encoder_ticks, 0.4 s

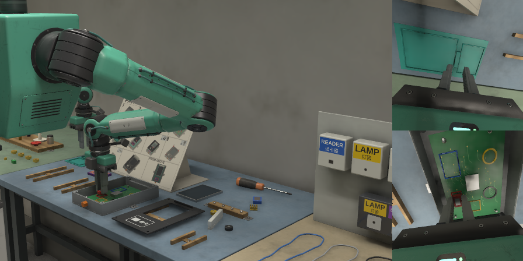R joints 65 11 -109 111 -123 79 -71, 338 46 38, 1 0 -100, -1 -100 0, 17. L joints 63 63 -87 90 77 -69 -62, 561 457 68, 0 1 -100, -100 0 0, 23. Torso joints 784. Base. Camera -654 -1344 638, 70 68 -23, 70 -72 0
2789,2168,806,3311,650,2943,1235,17,2766,2770,1057,3070,2924,1259,1346,23,784,0,0,2048

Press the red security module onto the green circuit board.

2782,2167,800,3298,643,2934,1229,0,2766,2769,1057,3068,2924,1259,1346,23,784,0,0,2048
